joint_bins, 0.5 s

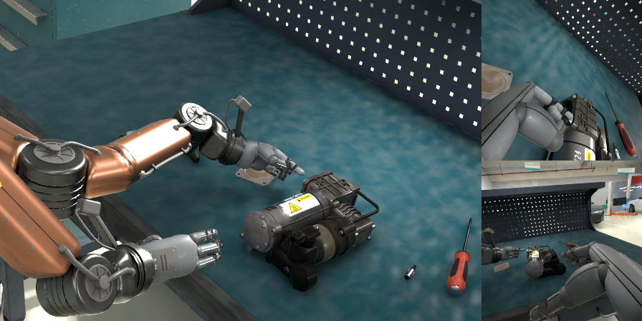R joints 2 27 -11 115 -89 -51 96, 503 -84 177, -4 86 -51, 97 15 18, 81, tips 13 -10 103, 18 89 104, 3 90 105, -11 90 102. L joints -36 106 -100 100 -23 -53 -151, 677 262 88, 89 -41 -18, -29 -83 47, 0, tips 18 -37 67, 15 -40 104, 5 -37 62, -9 -34 55. Torso joints 28. Camera 592 -946 874, -1 84 -54, 99 8 9

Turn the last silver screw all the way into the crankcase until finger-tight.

128 128 128 128 128 128 128 255 128 128 128 128 128 128 128 128 128 128 128 128 135 130 128 121 132 129 126 0 128 128 128 128 128 128 128 128 128 128 128 128 128
